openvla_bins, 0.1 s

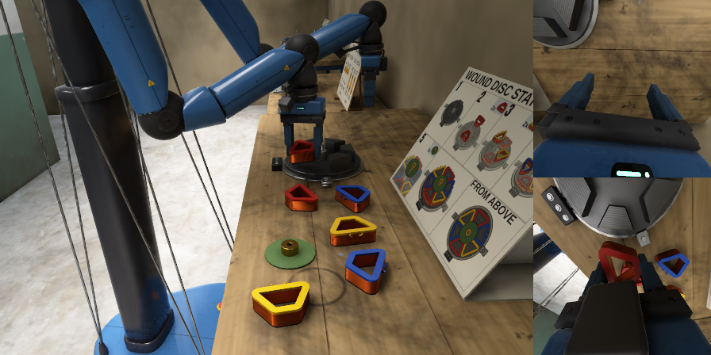R 88 -64 929, 6 91 40, 96 7 -29, 56. L 298 -233 1154, 6 91 41, 20 -41 89, 94. Base. Camera 420, -6 -91 -41

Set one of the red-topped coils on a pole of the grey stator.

127 120 148 127 118 125 125 128 128 128 128 128 128 255 128 128 128
